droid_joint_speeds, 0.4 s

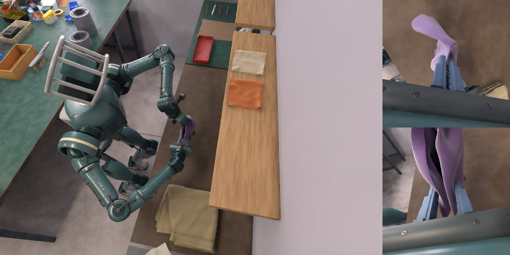R joints 71 42 -79 99 126 -43 -57, 468 0 918, 0 90 -44, 100 0 0, 28. L joints 117 15 -99 97 94 -94 -48, 466 45 1017, 33 21 -92, 78 -61 14, 3. Torso joints 310. Base. Camera 598 -537 1929, -9 52 -85, 99 17 0

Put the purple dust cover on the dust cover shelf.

[0.00, 0.00, 0.00, 0.00, 0.00, 0.00, 0.00, 0.83, 0.00, 0.00, 0.00, 0.00, 0.00, 0.00, 0.00, 0.96, 0.000, 0.000, 0.000, 0.000]
